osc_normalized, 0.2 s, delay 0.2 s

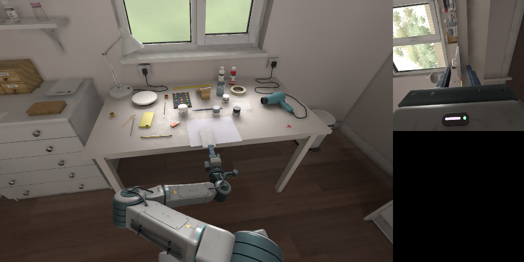R 566 -49 755, 100 -6 0, 0 0 -100, 37. Base. Head -11 42. Camera 5 134 1421, 72 -14 -67, -20 -98 0

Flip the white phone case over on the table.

[0.039, 0.001, 0.000, -0.006, 0.001, 0.001, 0.32, 0.000, 0.000, 0.000, 0.000, 0.000]
